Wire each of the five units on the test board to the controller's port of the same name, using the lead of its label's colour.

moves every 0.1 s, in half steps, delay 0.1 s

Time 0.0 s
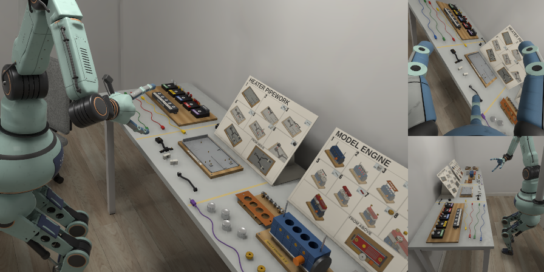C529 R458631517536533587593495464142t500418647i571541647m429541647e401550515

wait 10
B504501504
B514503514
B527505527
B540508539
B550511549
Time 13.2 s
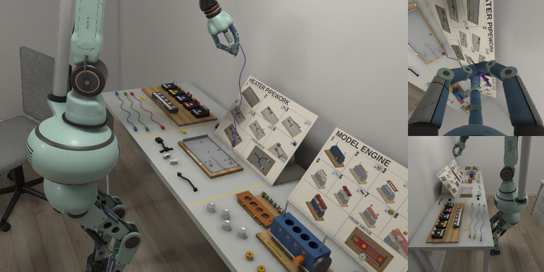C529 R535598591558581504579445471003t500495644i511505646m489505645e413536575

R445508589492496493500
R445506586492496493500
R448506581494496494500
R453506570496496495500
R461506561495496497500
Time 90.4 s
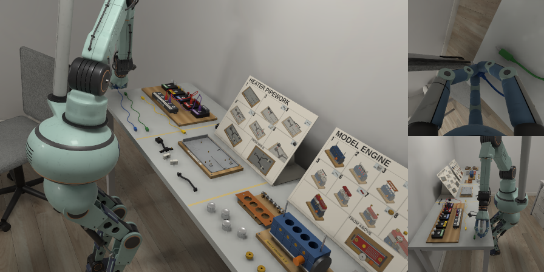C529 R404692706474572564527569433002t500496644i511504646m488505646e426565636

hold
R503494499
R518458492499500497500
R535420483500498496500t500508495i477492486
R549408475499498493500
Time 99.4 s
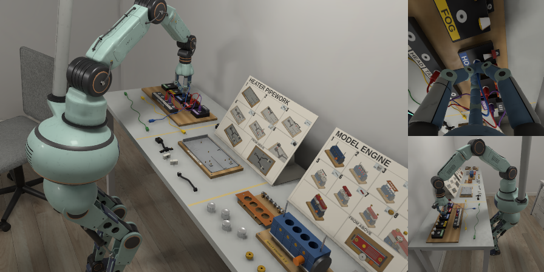C529 R490687697501600500596499471000t500496647i507501647m492503646e453578633

R500504500t500511493i483493489m516493490
Rt500498498i497500496m502502498
Rt500489500i507505500m494507501
R501502498t500490501i507506501m494507502
Ri507507501
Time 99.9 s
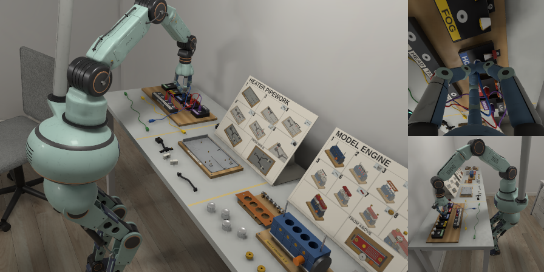C529 R490687697500600500596500471008t500487646i510504646m488504646e453578633

Rm498504501
Rt500499500i502501500
R500498500t500494500i504502500m496504500
R500488500m495503500
R500472500
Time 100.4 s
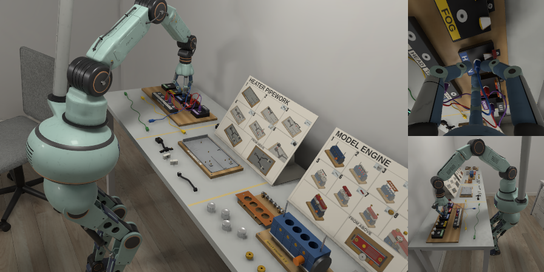C529 R490686697500600500596500471022t500481647i517510646m484509647e453577633

R500454500
R500444500
R500462500
R500488500
hold
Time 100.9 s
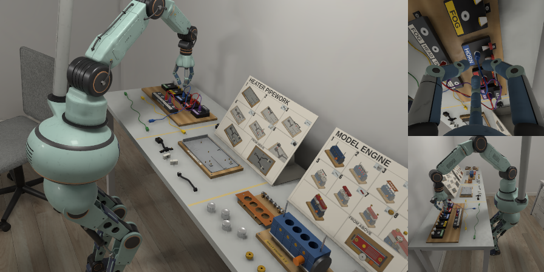C529 R490676697500600500596500471026t500479647i518510646m482510647e451573630

hold
R495472488491494511500
R491448474483490522500
R492452470475486532500
R491470467471482539500
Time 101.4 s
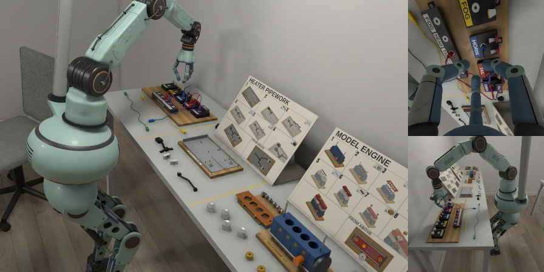C529 R489669693490599491597508476026t500479647i518510646m482510647e452573630

R488490461471478543500
R484502452472478546500
R480512445476476546500
R479522440482476547500
R477530432489474549500
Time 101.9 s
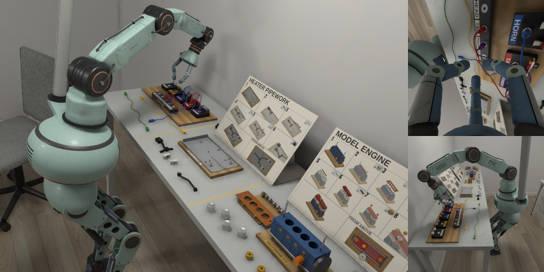C529 R483668678454580461588547492026t500479647i518510646m482510647e462591636

R474536423498472547500
R469542413510472543500
R465542411522474533500
R463542415538476519500
R463540419543478508500
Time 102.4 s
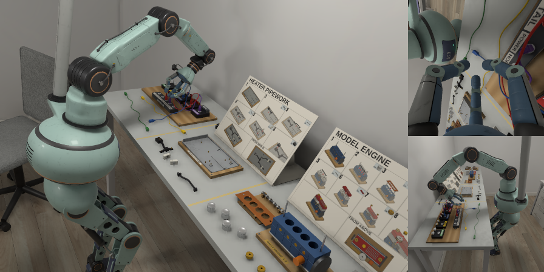C529 R474679655441568458566571522026t500479647i518510646m482510647e465584629

R462536428534484501500
R467532445518492496500
R480520470
hold
R502500501500500500500
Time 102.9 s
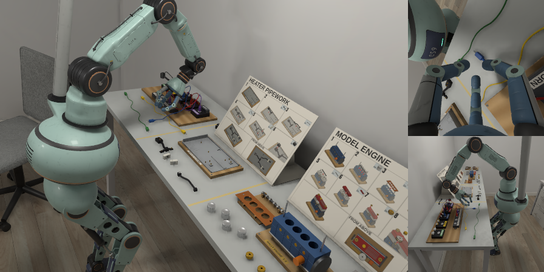C529 R467686643444575465564566539026t500479647i518510646m482510647e463574622

hold
R497504498
R480520486
R464538475501498498500
R462546474
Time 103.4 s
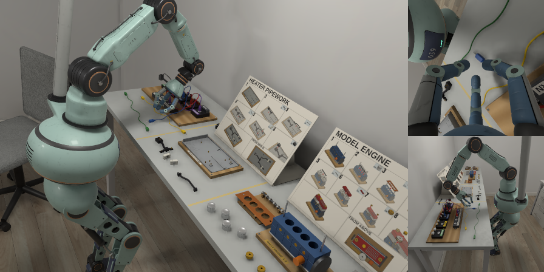C529 R463691641444575465564566540026t500479647i518510646m482510647e463574622

R469546478501498498500
R482540487
R493528496t500506500i496498500m505498500
R498516499
R498508499t500506500i496498500m505497500
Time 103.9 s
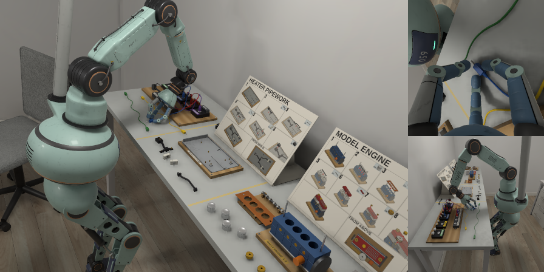C529 R458700637445576465564565540019t500484647i515509647m485509647e464578625

R500504500t500505500i496497500m505497500
Rt500504500i496498500m504498500
R500502500t500501500i500501500m501500500
Rt500503498i495499498m505498497
Rt500508495i489495494m512495493
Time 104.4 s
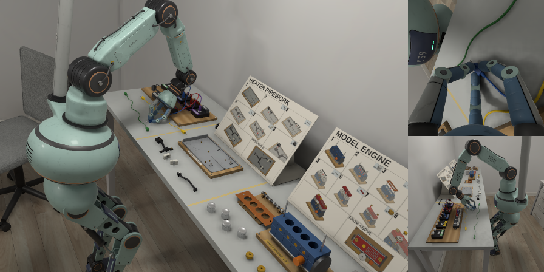C529 R458700638445576465564565541011t500488647i513506646m488506647e464578625

Rt500513492i483491489m518491488
Rt500512493i481491487m520491487
R501498498t500508495i481492488
R500490500i481493489
R500478500t500507496
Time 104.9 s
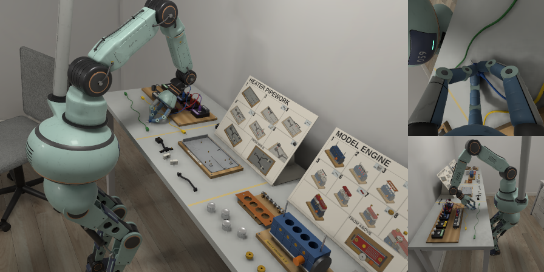C529 R458700637445576465564565541003t500495643i512504645m489503645e464578624

R500464500
R500456500i481494489
R500470500i480494489m520493488
R500490500t500506497
R500500500500500500500
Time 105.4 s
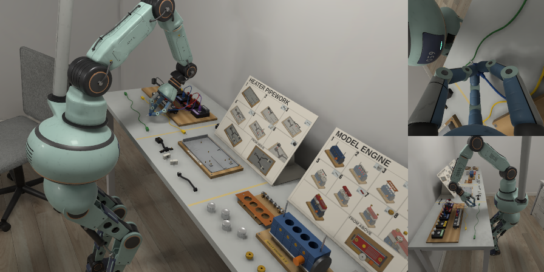C529 R458692637445576465564565541003t500495643i512504645m489504645e461572622

R500500500i480494488
hold
R502494504498500499500
R511464520492500491500m521493487
R521436540486500480500
R524444551482502467500i479495488m521494487
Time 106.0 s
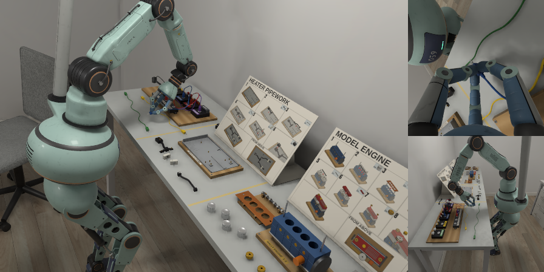C529 R460686640449577462568563538003t500495643i512504645m489504645e457569622

R523470552481504457500
R522488547487506449500
R518496538498506446500
R515498531509506448500
R511500525515506449500m522494487
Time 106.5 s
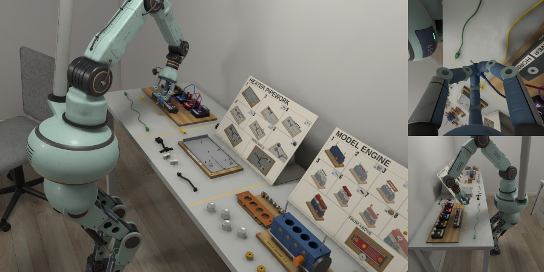C529 R467680653484588456591531529003t500495643i511505645m489504645e447564624

R510500519520504449500t500505498
R509500517524504449500
R508502514528504454500i478495487
R508502514530502455500m522494486
R507502511533502454500
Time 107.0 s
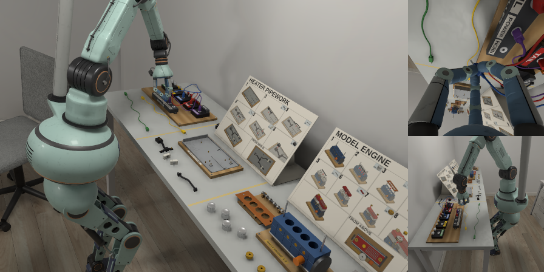C529 R471681658521594474596486526003t500496643i511505645m489504645e439556620

R508502509535502458500
R507504508537500459500t500504498i479495488
R507504511536498461500
R521508523526498474500i478495487m523494486
R531512534515500486500
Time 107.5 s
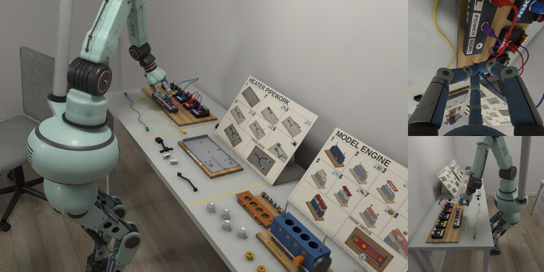C529 R474682662558581505580442512003t500496643i511505645m489504645e433554620

R526508524507500492500t500503498
Ri478496487
R500498500501500498500
Rm523495486
hold
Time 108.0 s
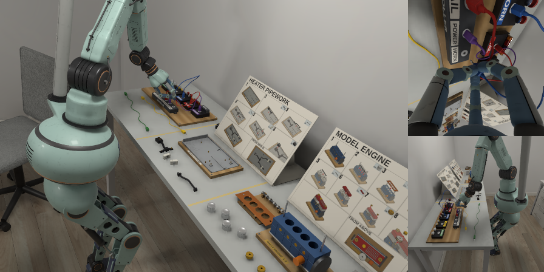C529 R478683666562578508577437509003t500495643i511505645m489504645e434556622

hold
R500516500498500496500t500502499
R497528501496500495500
R498524503498500496500
R500514500
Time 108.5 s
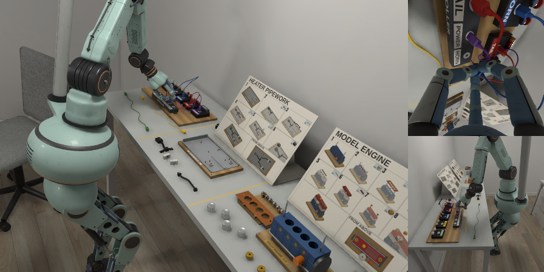C529 R478687667564576507576436510003t500495643i511505645m489504645e434560627

R499512497t500508495i481491488m519491488
R500512500
R499510502
R500510500
hold
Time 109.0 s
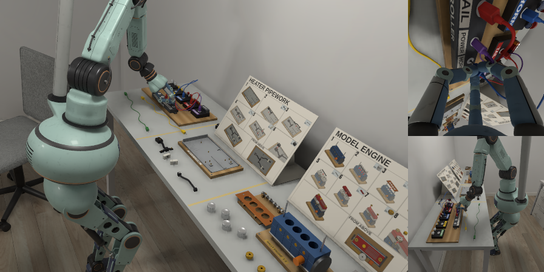C529 R478689666564576507575435510003t500496642i511505645m489504645e435562629

hold
hold
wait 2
R502508501t500508495i481490487m520491487
R502510501
R500510500
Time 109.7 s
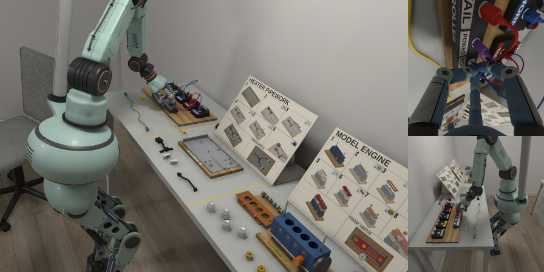C529 R478690666564576507575435510002t500496642i511505645m489504645e435562629

R500510500t500508496i481490488
R502506501t500504498i485493492m516493491
R502500501t500492502i497499498m503500498
Rt500485504i504504501m495505501
Rt500485504i505505501m495506501
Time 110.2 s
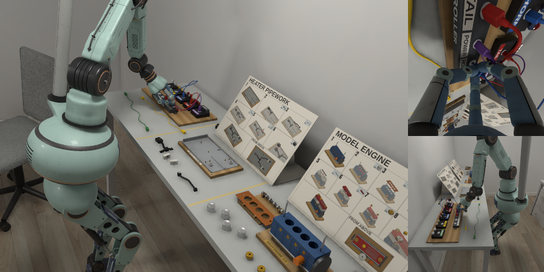C529 R478691666564576507576435510006t500492643i512505645m488504646e435562629

Ri505504501m495506501
R500500500499500502500t500497501i505502501m497503501
R502492501498500508500m499501500
R504484500497500517500m500499500
R507478499496500532500
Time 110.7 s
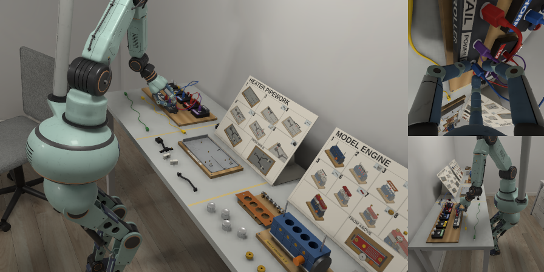C529 R478690667561579506578439511024t500481647i517511647m483510647e436560626

R508478498493500544500i500499500
R509480500494500547500i499499500
R509484505497500546500i498499500
R507488504496500548500t500505500i495498500m505498500
R506494501495500550500i495498500
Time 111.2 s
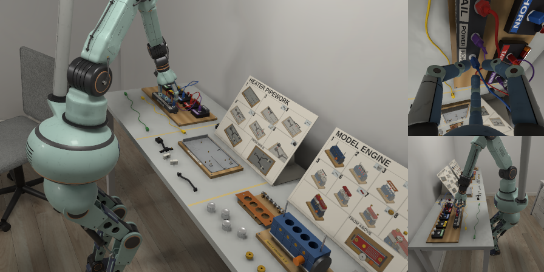C529 R480685667526597502596474512023t500481647i517510647m483509647e443555616

R503498502497500546500t500505500i495497500m505498500
R500500504499500527500t500505500i495497500m505497500
Rt500505500i495497500m504497500
Rt500505500i495497500m505497500
Rt500505500i495497500m505497500
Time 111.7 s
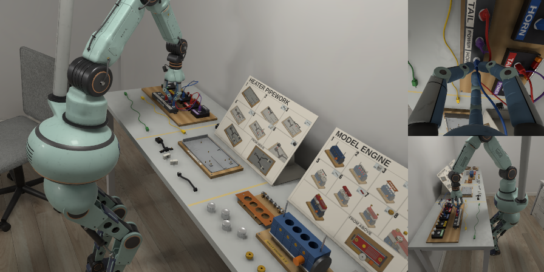C529 R480684667500600500599500513006t500490647i509506647m490506647e448558616

Rt500505500i495497500m501500500
R500502500t500505500i498499499m500500499
R500508500t500506500
R500514500t500502499i496498498m504499499
R500518500t500506496i489493494m511494495
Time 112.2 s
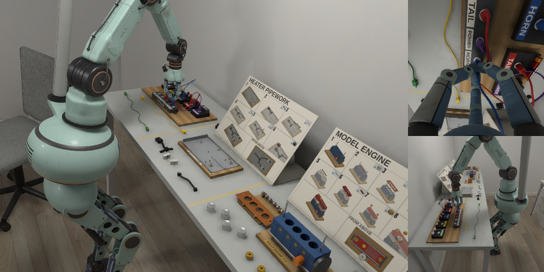C529 R480685667500600500599500513000t500496648i508505647m490505647e448559617

R500520500t500507495i487493494m512493494
R498522499t500508495i487493493m513494493
R498526499t500509495i486493493m514494493
R499524497t500510494i485493491m515494492
R499526497t500511494m516493492
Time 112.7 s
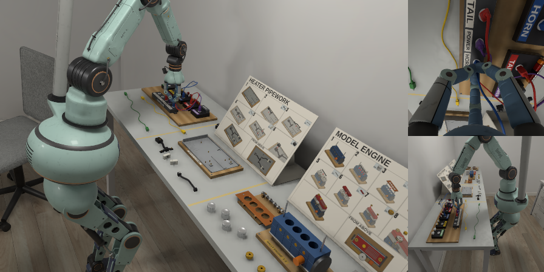C529 R480687667501600501599499513000t500495647i506502647m491503647e449559618

R498526499t500512494i484492491m517493491
Rt500513493i483492490m518492490
Ri482491489m519492489
Rt500514492i481491488m520491489
R498522499t500515491i480490487m521491488
R498512499t500516490i479490486m522490486
R498504499t500515491m521491487
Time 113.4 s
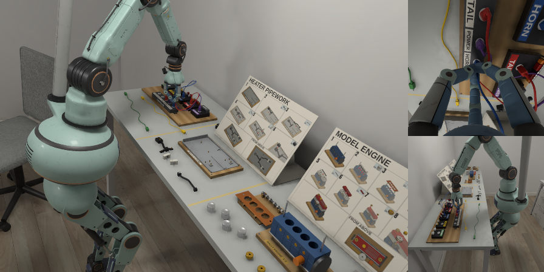C529 R480687667501600500599499513000t500496646i506501646m491502646e448559617

R500502500t500507495i487495492m513495492
Rt500495499i500501498m500504499
Rt500489500i507505500m494507501
Ri507506501m494508502
Rt500494501i506505501
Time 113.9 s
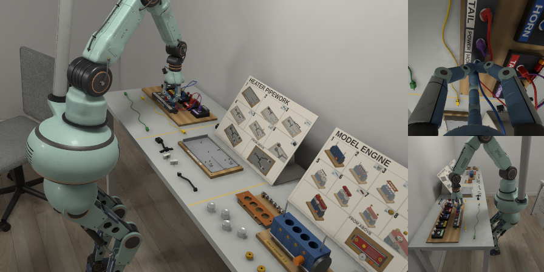C529 R480687667500600500599500513010t500487646i511506646m488504646e449559617

Ri503502501m499504501
hold
R500496500t500494500i505503500m496504500
R500484500m495503500
R500468500
R500450500
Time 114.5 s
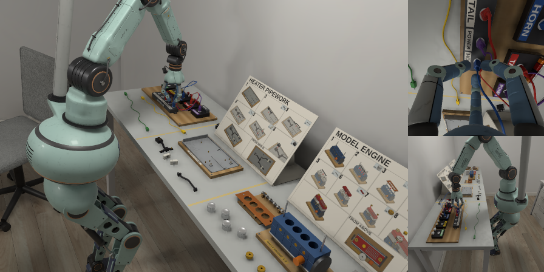C529 R480685667500600500599500513024t500480646i517510647m483510647e447558616

R498446499
R498468499
hold
hold
hold
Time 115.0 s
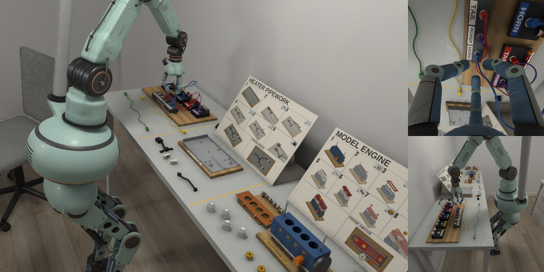C529 R480676667500600500599500513026t500479646i518511647m482510647e445554612

R485472506507512504500
R470446513516528509500
R464450514520538514500
R464468514522544517500
R459484516521548519500
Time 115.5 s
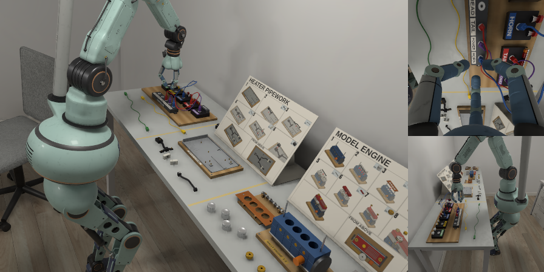C529 R474667669496599510600505495026t500479646i519511647m482510647e441550607

R452496519520548521500
R449506522521546523500
R447514521519544527500
R443518523520542530500
R440522526519542531500
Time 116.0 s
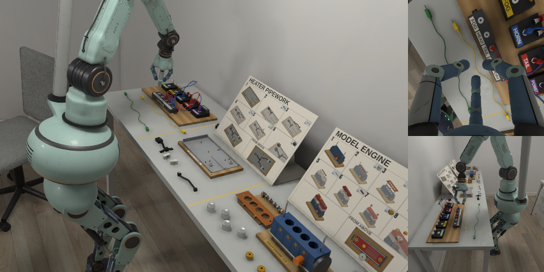C529 R459667676484592536582533453026t500479646i519511647m482510647e438547602

R436526528516542532500
R428532533517540535500
R420536535515536534500
R416540540514534533500
R413542545512526527500
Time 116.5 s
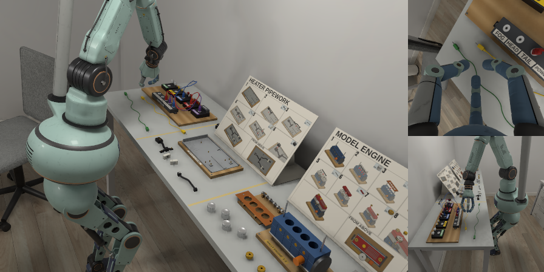C529 R439675685475579556546561435026t500479646i519511647m482510647e439551612

R416544547509518521500
R426544545505510512500
R442538541
R466522524
hold
